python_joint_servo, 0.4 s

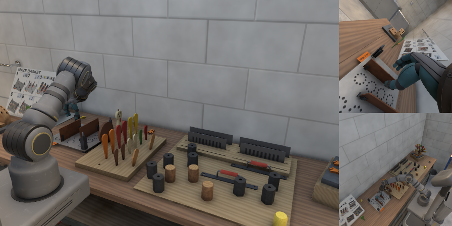R joints 1 50 33 76 19 42 -81, 524 292 133, 3 8 -100, 8 99 8, 43, tips 12 12 104, 17 68 105, 3 68 105. Torso joints 585. Base. Camera -413 -654 657, 84 38 -38, 42 -91 1
arm.servo_j([0.020, 0.877, 0.580, 1.325, 0.337, 0.733, -1.418])
arm.gripper.move(0.043)
arm.move_thumb(0.012, 0.012, 0.104)
arm.move_index(0.017, 0.068, 0.105)
arm.move_middle(0.003, 0.068, 0.105)
torso.move(0.585)
base.move(0.000, 0.000, 0.000)

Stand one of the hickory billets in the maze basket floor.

arm.servo_j([0.341, 0.516, 0.647, 1.789, 0.540, 0.531, -1.362])
arm.gripper.move(0.053)
arm.move_thumb(0.012, 0.007, 0.104)
arm.move_index(0.017, 0.072, 0.105)
arm.move_middle(0.003, 0.072, 0.105)
